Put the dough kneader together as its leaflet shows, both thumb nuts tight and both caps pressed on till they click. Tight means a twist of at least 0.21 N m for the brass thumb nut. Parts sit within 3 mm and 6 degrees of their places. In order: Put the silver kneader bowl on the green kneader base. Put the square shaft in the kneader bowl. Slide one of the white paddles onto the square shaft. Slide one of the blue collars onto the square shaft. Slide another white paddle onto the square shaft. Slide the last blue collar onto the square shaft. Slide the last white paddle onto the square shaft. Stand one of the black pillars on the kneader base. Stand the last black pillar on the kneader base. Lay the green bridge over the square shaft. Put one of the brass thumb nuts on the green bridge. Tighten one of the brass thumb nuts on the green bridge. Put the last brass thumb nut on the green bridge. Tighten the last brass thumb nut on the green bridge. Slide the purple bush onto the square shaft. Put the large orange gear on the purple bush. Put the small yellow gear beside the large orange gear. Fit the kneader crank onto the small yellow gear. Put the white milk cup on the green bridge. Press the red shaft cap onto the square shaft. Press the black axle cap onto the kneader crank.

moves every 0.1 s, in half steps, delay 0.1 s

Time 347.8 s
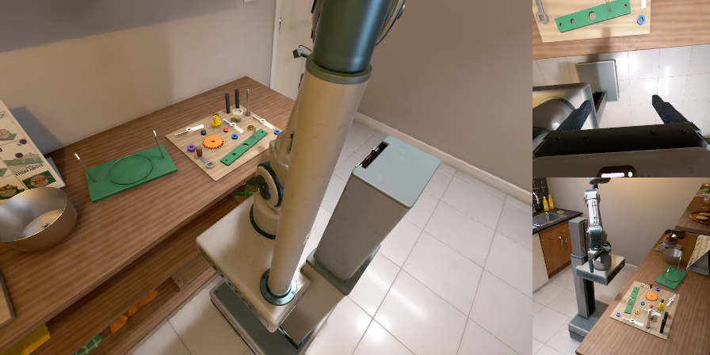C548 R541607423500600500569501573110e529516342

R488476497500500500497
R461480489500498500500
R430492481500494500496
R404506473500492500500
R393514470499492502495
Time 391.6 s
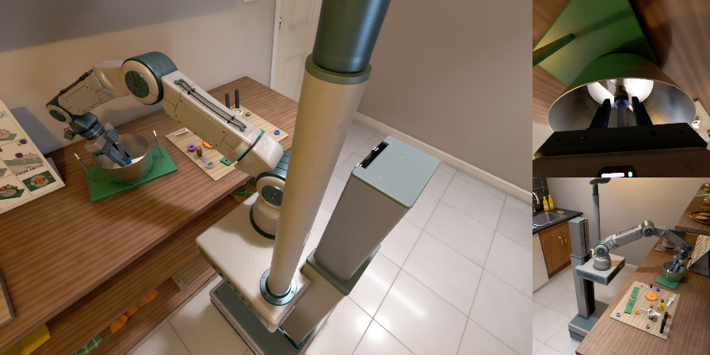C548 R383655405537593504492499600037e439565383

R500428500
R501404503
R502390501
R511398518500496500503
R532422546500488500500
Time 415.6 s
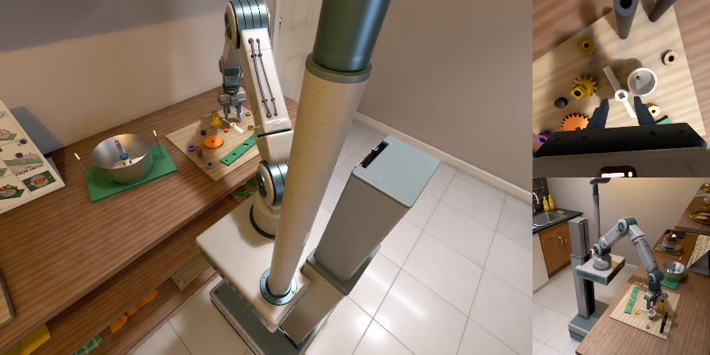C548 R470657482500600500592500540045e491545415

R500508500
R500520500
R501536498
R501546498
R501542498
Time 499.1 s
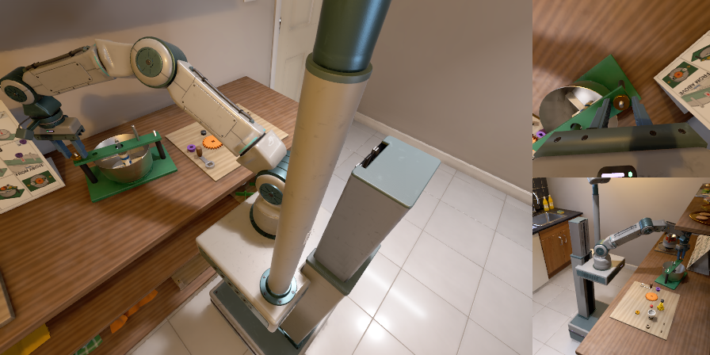C548 R358637389500600501404500472037e445561389

R499500502500396500500
R500500500501414498500
R501500498501440498500
R500498500500472500500
hold
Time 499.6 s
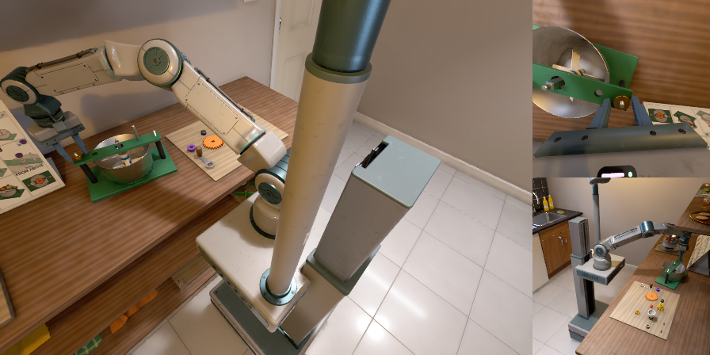C548 R358637389500600501449501414037e445563393

R500500500
R500500500500500500463
hold
hold
hold
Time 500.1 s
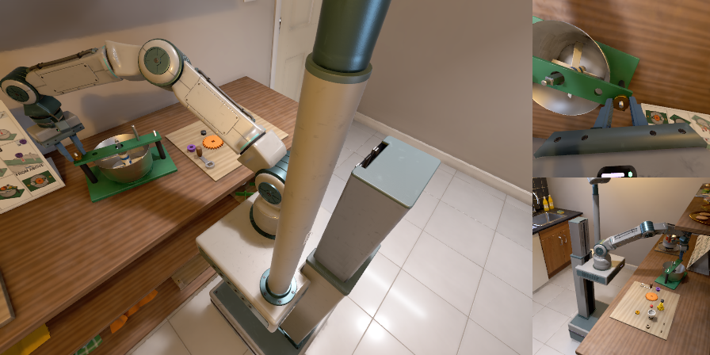C548 R358637389500600501450501414028e445563393

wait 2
R502500501500526500500
R502500501500552500500
R502500501500578500500
R502500501499594502500
R502500501499604502500
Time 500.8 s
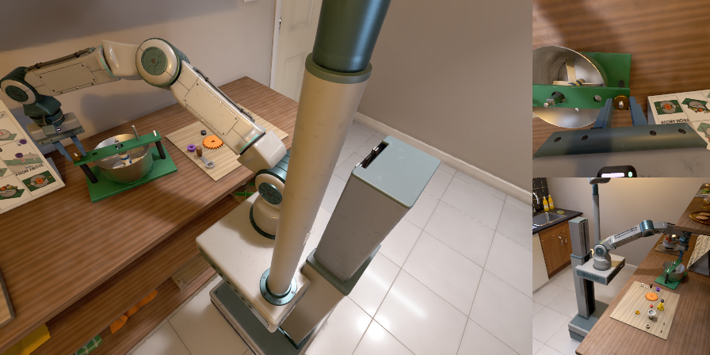C548 R358637389500600501415500448028e445561390

R502500501499604502500
R502500501500604500500
R502500501500606500500
R502500501499606502500
R502500501501604503500
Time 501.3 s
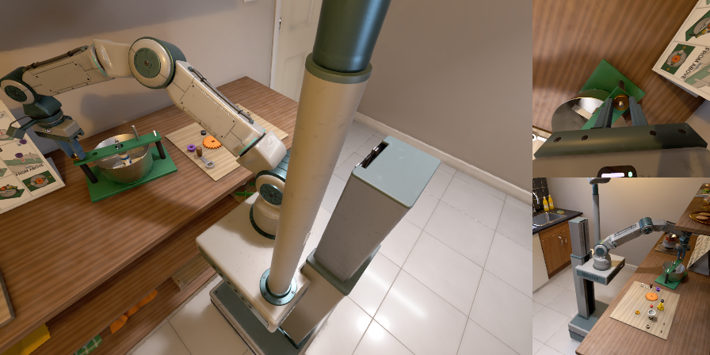C548 R358637389500600501407500537028e444559385

R502498501502604501500
R502498501500604500500
R499498502499604502500
R499498502499604502500
R499498502500604500500
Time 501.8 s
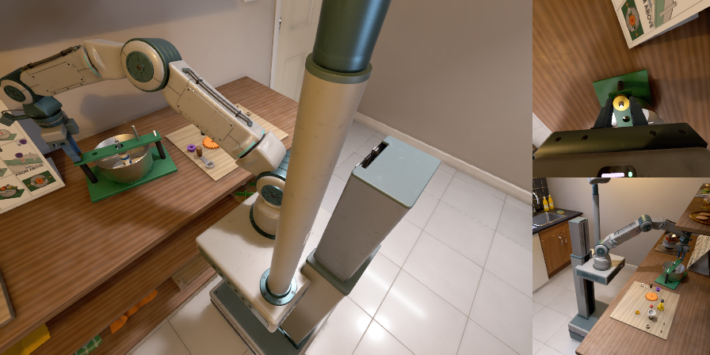C548 R358637389500600501474499597028e443557379

R499498502500602500500
R499498502501588503500
R499498502501572503500
R499498502499556502500
R499498502500544500500
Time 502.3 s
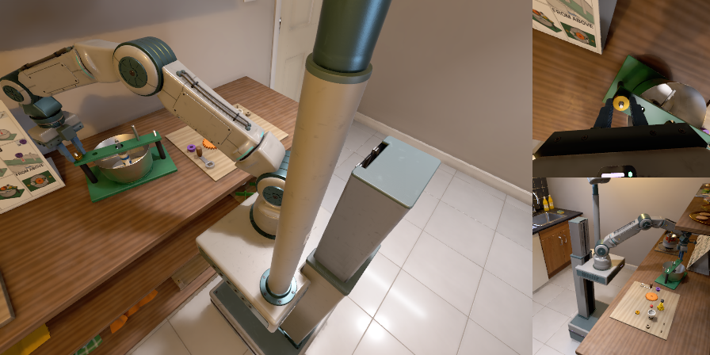C548 R358637389500600501544500590028e442556375

R501498503500536500500
R501498503502532501500e502500501
R501498503502532501500
R502498501500530500500
R502498501500520500500
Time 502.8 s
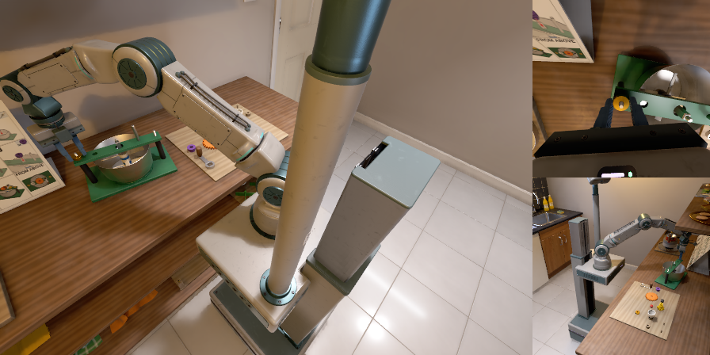C548 R358637389500600501567500574029e442556374

hold
hold
R501498503500500500515
R501498503500500500508
hold
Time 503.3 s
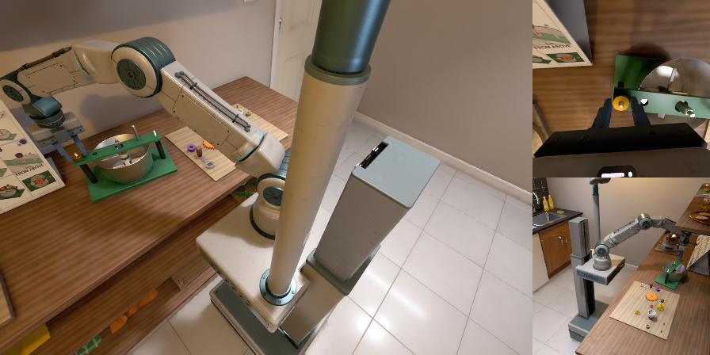C548 R359637389500600501570500572037e442556374

hold
hold
R501488498
R504474502
R519452511500498500500
R539440525500494500504
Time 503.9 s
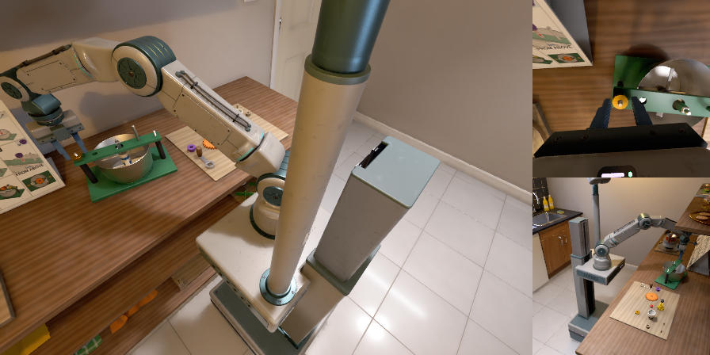C548 R359633389500600501570499572037e444553374

R563440540500490500500
R579452552500486500507
R588458558500486500500
R589460559498486499500
R589464559498484499500
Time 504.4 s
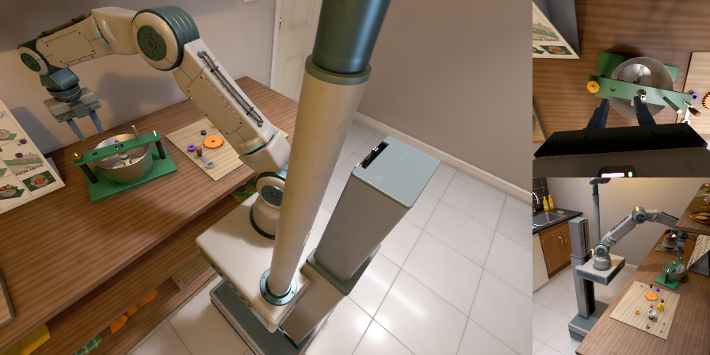C548 R377620401499600501562500578044e461538378

R591472560501484498503
R593484561501484498500
R595496562501484498500
R594510564499484497500
R593518561498486499500
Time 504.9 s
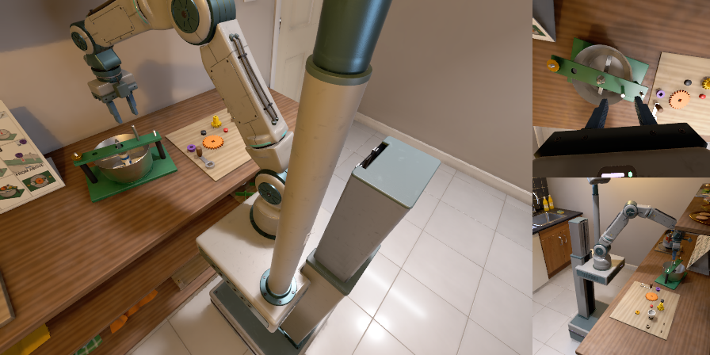C548 R400616417500600501550500587047e477529381

R591524560500486500500
R593524561500484500500
R593526561501484498500
R593526561501486498500
R591530560501486498500
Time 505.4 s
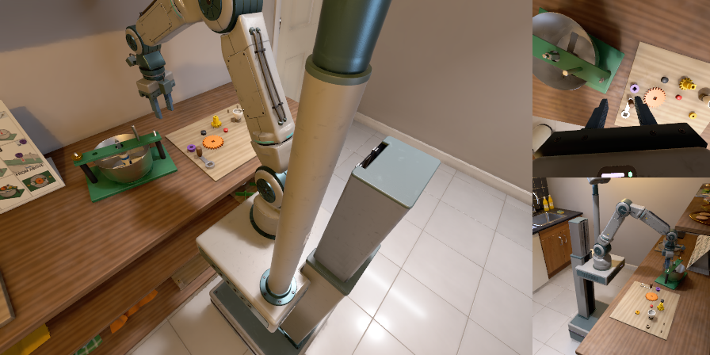C548 R424622433500600500538500593047e488526384

R589536559500486500500
R588542558500484500500
R588544558500484500500
R588544557501486498500
R587546556501486498500
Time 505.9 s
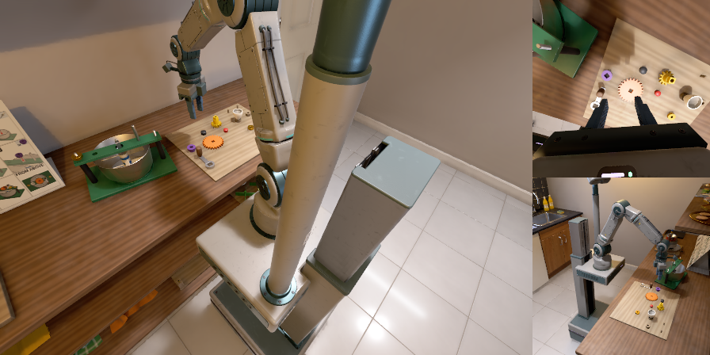C548 R446632449499600500525500597047e494527391

R587546556501486498500
R586546558500486500500
R588546558500486500500
R588546558500486500500
R586546558501486498500
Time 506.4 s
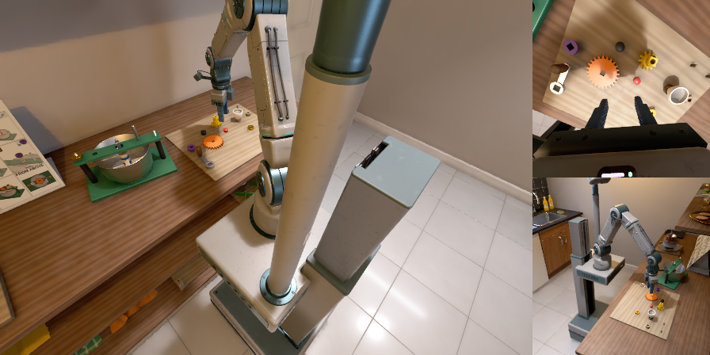C548 R468644463500600500512500599047e501532403

R585546555501486498500
R580544551500488500500
R571538546500488500500
R553526533
R532516521502494501500
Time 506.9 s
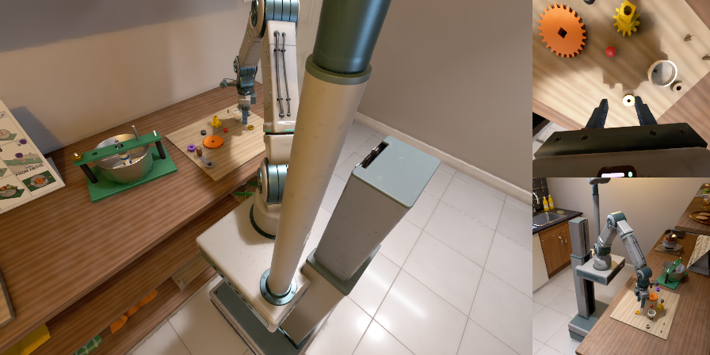C548 R488655477500600499501501600047e509540414

R514506509
hold
R500500500
hold
hold
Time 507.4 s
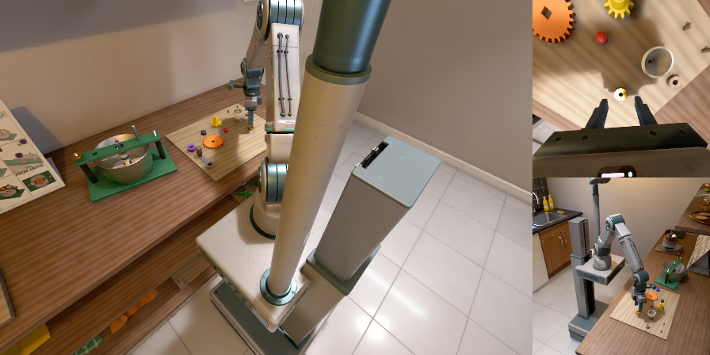C548 R491656479500600500499500600047e510540415

hold
R498500499
R498502499
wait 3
R500504500501492498500
R498508499501484498500
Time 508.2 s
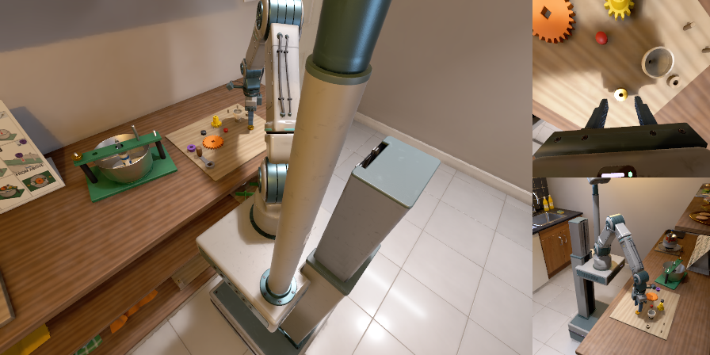C548 R491657479500600500498500600047e510540415

R498514499498474499500
R500520500498468499500
R500530500500468500500
R500536500502474501500
R498536499500484500500
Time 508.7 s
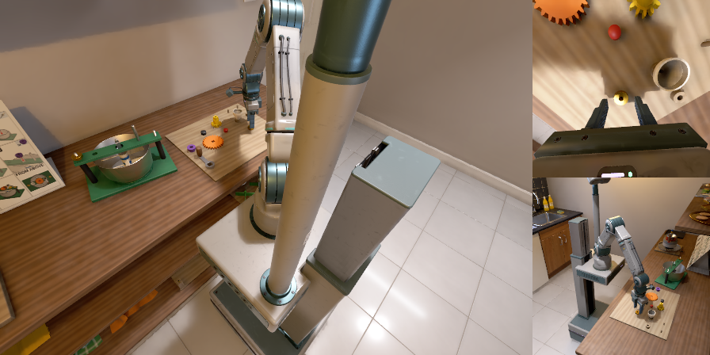C548 R491663478500600500473500596047e511544418

R500528500
R500516500
hold
hold
R498498499500500500460
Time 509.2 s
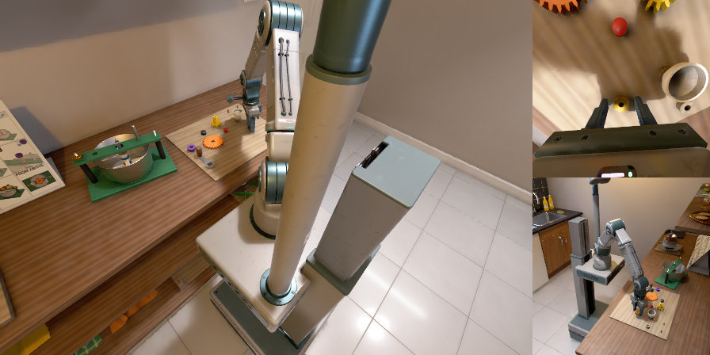C548 R491667478501600500470500596047e511546420

R498500499500500500460
R500500500500500500460
R500500500500500500490
R500498500500500500490
R498488499500500500490
R494472495500498500500
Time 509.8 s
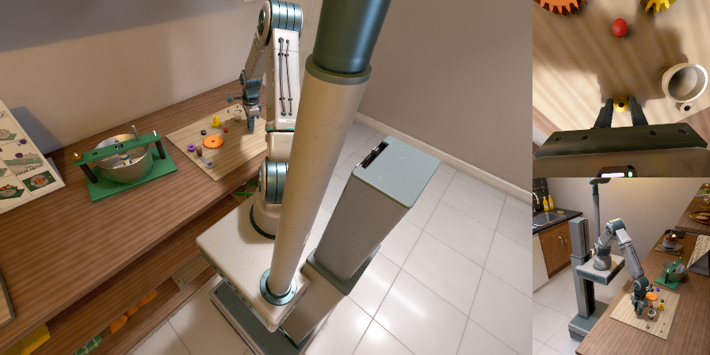C548 R491667478501600500470501596028e511545420

R474458481500490500500
R448450465500482500500
R424450449500474500500
R413454440500470500500
R410458438500468500500
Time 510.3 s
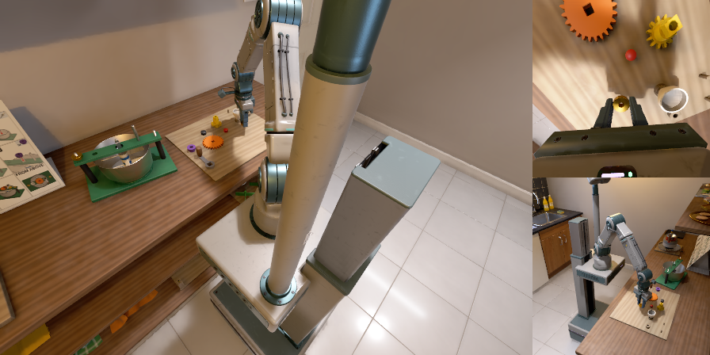C548 R479656470501600500457500590028e507537411

R407458439500466500500
R408458437500466500500
R408458437500468500500
R408458437499468502500
R410458438497468501500
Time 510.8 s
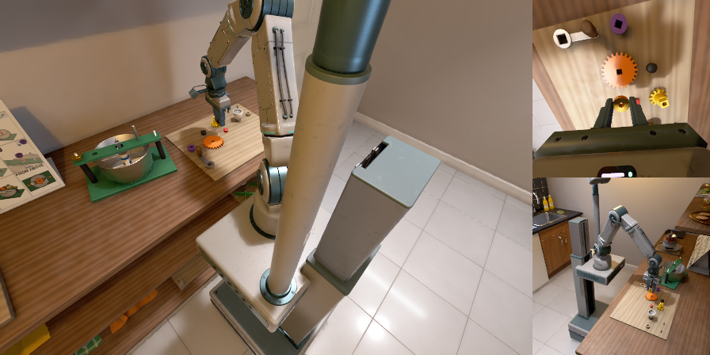C548 R456645454501600501433500574028e500531401

R410458438498468499500
R408458437500468500500
R407458439500466500500
R410458438500466500500
R407458439500468500500
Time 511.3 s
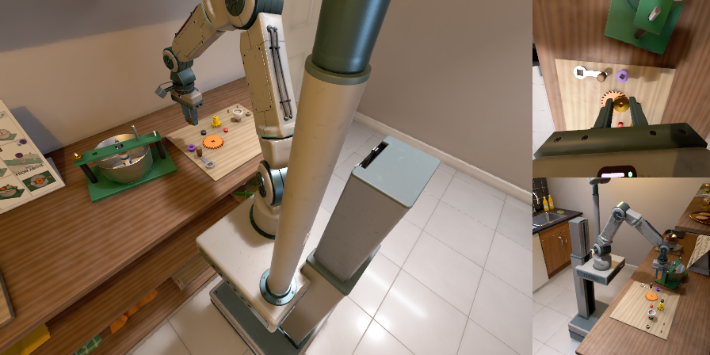C548 R432634438501600501414500551028e493529395

R408460437500468500500
R413468440499470502500
R422476446499472502500
R441484461500478500500
R461492475500486500500
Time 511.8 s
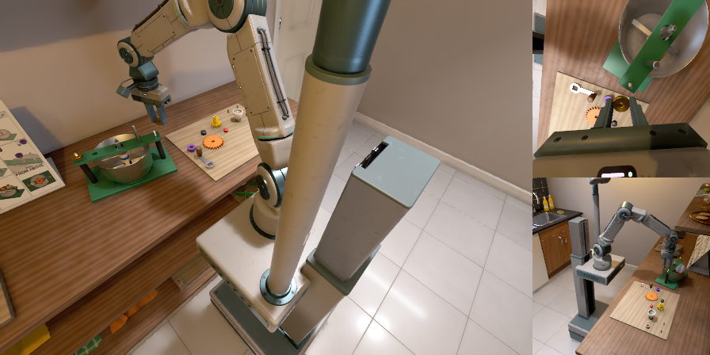C548 R411626423500600501404500526028e485531393

R482496487
hold
hold
hold
hold
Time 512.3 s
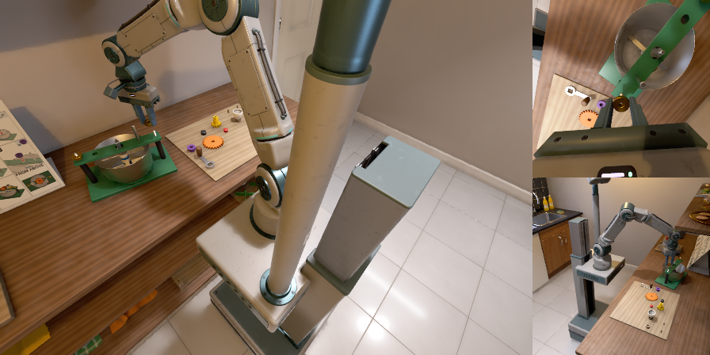C548 R407625420500600501403500523028e483532392

hold
R502510505
R504520511
R505526513
R503524512502500501500
R501522507
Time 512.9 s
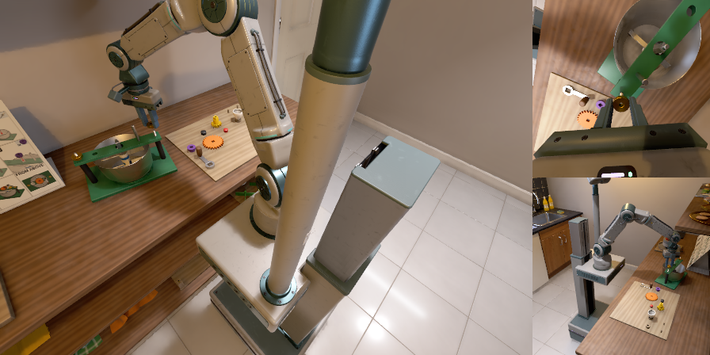C548 R408630423500600501403500523028e483533394

R499520502
R500520500
R501522498
R502524501
R499520502
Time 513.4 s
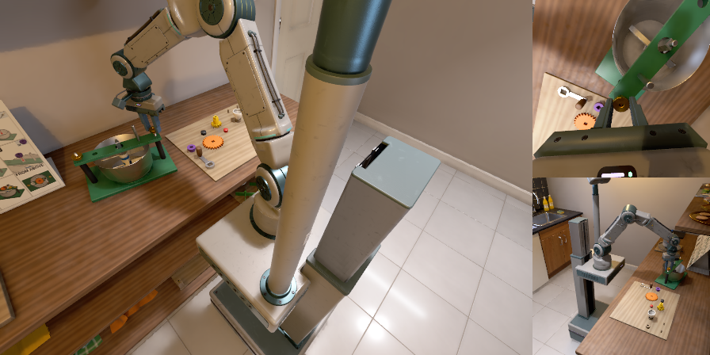C548 R408635423500600501403500523028e481535396

R502510501
R502504501
hold
hold
R501500503500526500500
R501500503500556500500
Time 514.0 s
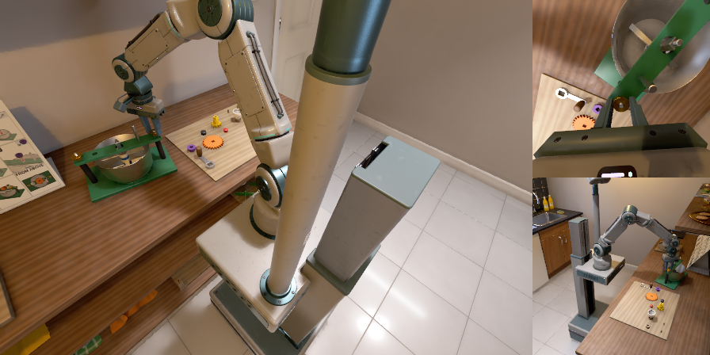C548 R408637422500600501404500528028e480535396

R501500503502586501500
R502500501501606503500
R502500501501616503500
R502500501501618503500
R502500501501618503500
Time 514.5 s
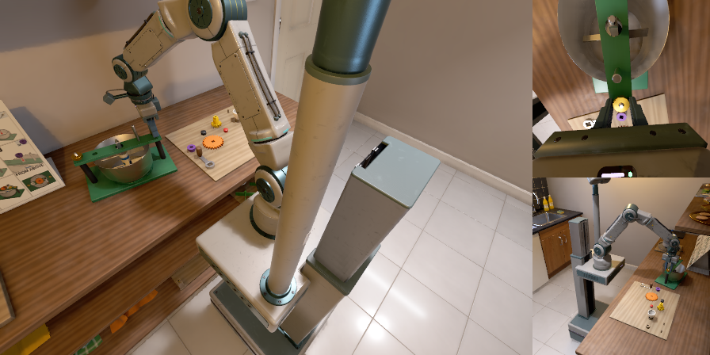C548 R408637423500600501462499593028e477533390

R502500501501618503500
R502500501499616502500
R502500501499616502500
R502500501499618502500
R502500501501618503500
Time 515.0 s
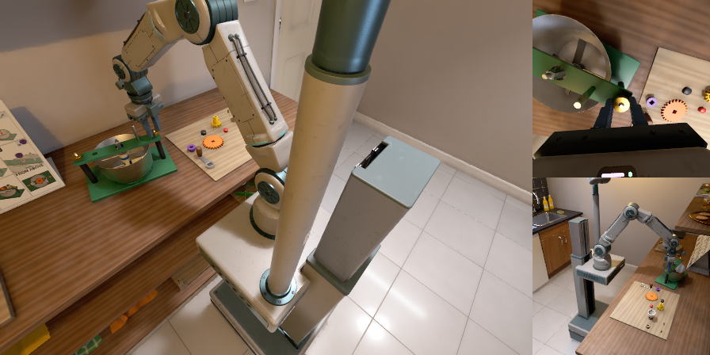C548 R408637423500600501560499580028e473533383

R503500499501616503500
R503500499499616502500
R503500499499616502500
R503500499498616504500
R501500498500616504500
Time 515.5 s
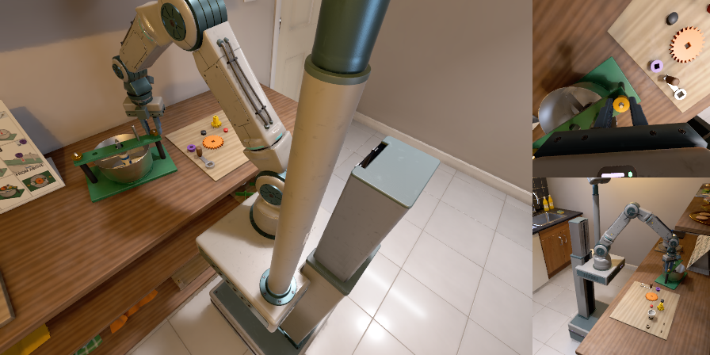C548 R408637423500600502599500489028e468533377

R501500498501616503500
R500500500501616503500
R500500500500616504500
R500500500500616504500
R500500500501616503500
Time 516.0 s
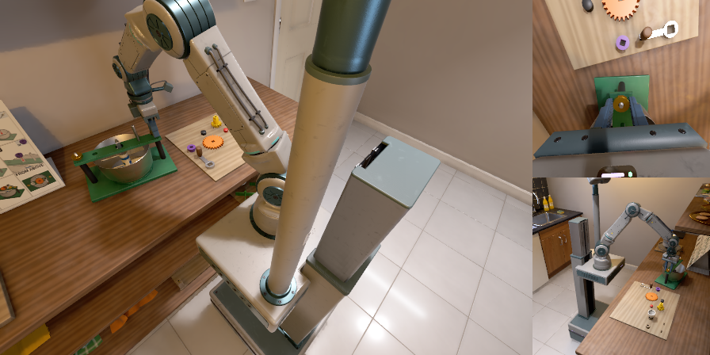C548 R408637423500600501541501409028e464534371

R500500500501616503500
R500500500503616504500
R500500500503616504500e484506477
R500500500502612501500e476512471
R502500501502592501500e466520460
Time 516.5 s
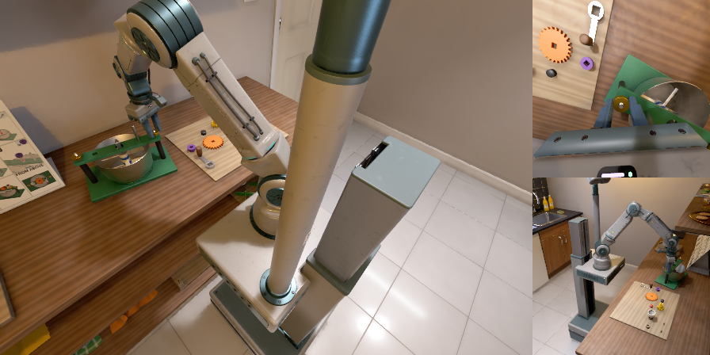C548 R408637423500600502444501417028e459536364

R502502501502572501500e444538436
R502500501502546501500e445542439
hold
R502498501500504500500
hold
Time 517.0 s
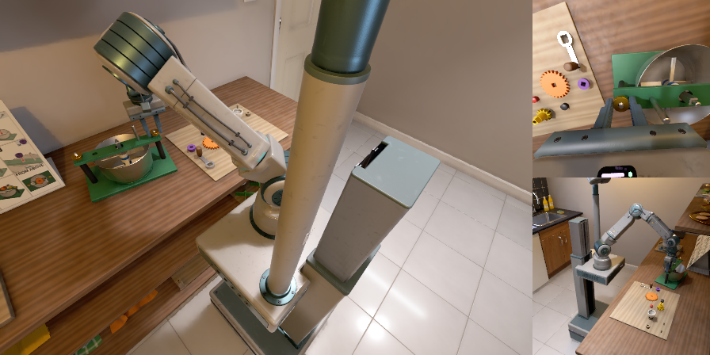C548 R408637423500600502418501442028e450542354

R502498501500500500514
R502500501500500500509
R500500500
hold
hold
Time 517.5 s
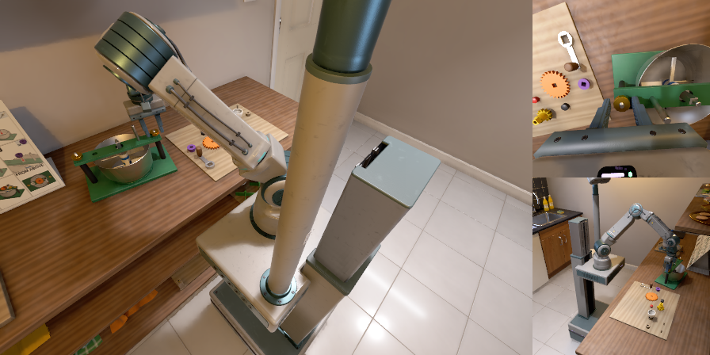C548 R408637423500600502418501442037e450542354

R502500501500484500500e491508491
R500500500498456499500e493508492
R500500500499426497500
R500500500501404498500
R502500501501392498500e533472533
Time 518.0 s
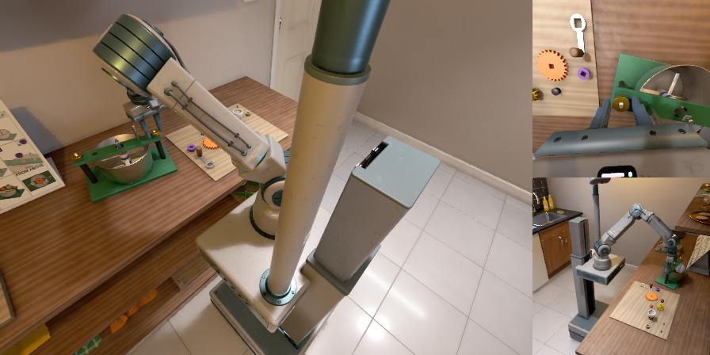C548 R408637423500600502453502412037e451542355

R500500500499386497500
R499498502499386497500
R500498500499386497500
R501500498500386500500
R500500500498386499500
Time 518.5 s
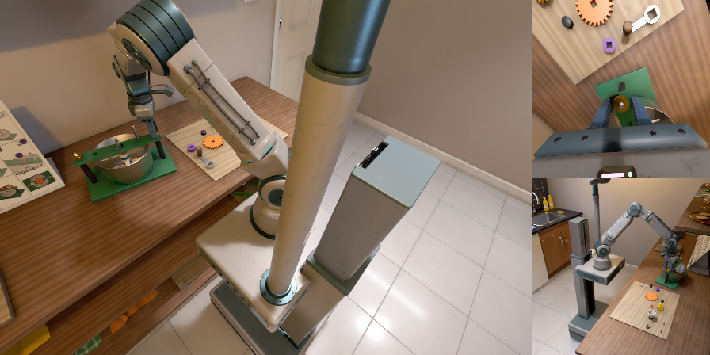C548 R408637423500600502550502413037e458536363

R500500500499386497500
R500498500501386498500
R500500500501386498500
R502498501499386497500
R499500502499386497500
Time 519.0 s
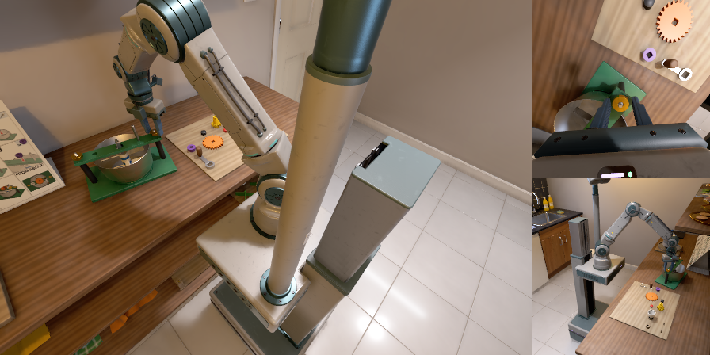C548 R408637423500600502600500497037e464534370

R500500500499388497500
R500500500501388498500
R500500500501386498500
R500500500499386497500
R500500500499386497500
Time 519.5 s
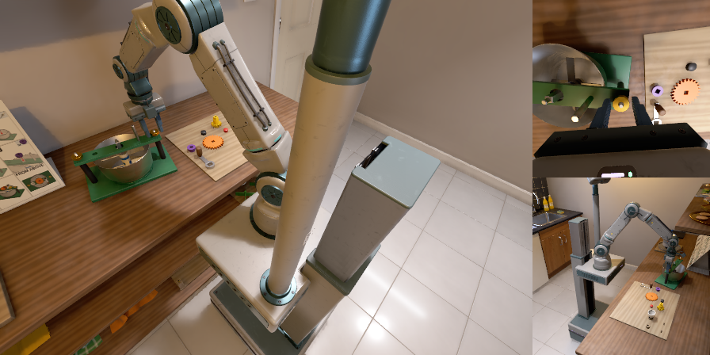C548 R408637423500600501556499583037e468533377

R500500500501386498500
R500500500501386498500
R502500501499386497500e511500518
R502500501499386497500
R500500500501386498500
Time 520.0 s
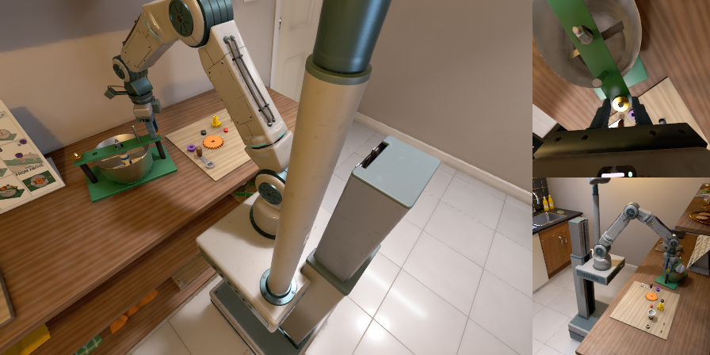C548 R408637423500600501459499591037e472533382

R500500500501386498500
R500500500501386498500
R500500500499386497500
R500500500501398498500
R500500500501416498500
